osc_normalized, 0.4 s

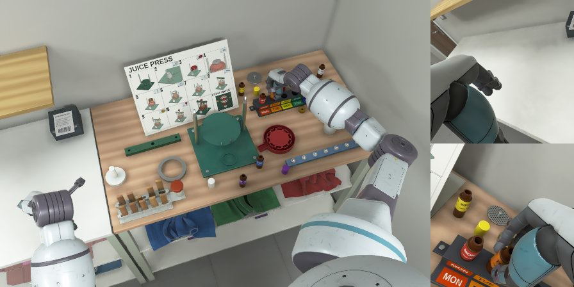R 397 -940 74, 2 -1 -100, 66 -75 2, 18, tips 21 40 153, 33 79 154, 8 78 154. L 808 -33 291, 0 0 -100, -100 0 0, 119, tips 21 13 152, 30 -130 154, 6 -130 154. Base. Camera 157 163 1406, 23 -48 -84, -91 -41 -1

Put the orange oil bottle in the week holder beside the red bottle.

[0.000, -0.001, -0.085, -0.010, -0.003, -0.001, 0.94, 0.000, 0.000, 0.000, 0.000, 0.000, 0.000, 0.000, 0.000, 0.000, 0.000, 0.000, 0.000, 0.000, 0.000, 0.000, -1.00, 0.000, 0.000, 0.000, 0.000, 0.000, 0.000, 0.000, 0.000, 0.000, 0.000, 0.000, 0.000]
